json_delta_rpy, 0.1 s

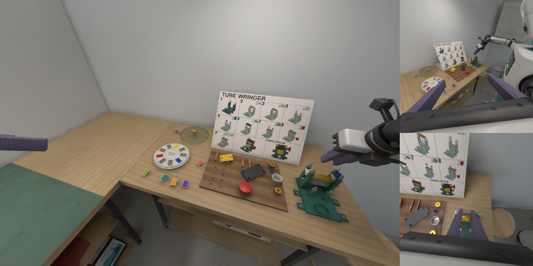R 513 -396 155, 49 -12 -86, -25 -97 0, 23. L 260 299 341, 44 -82 -38, -80 -54 25, 128. Base. Camera 157 9 491, 81 9 -58, 11 -99 0

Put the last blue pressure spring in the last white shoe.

{"right": {"position": {"x": 5.5, "y": 22.1, "z": -5.2}, "rotation": {"roll": 0.0, "pitch": 0.0, "yaw": -1.5}, "grip": 0.22}}
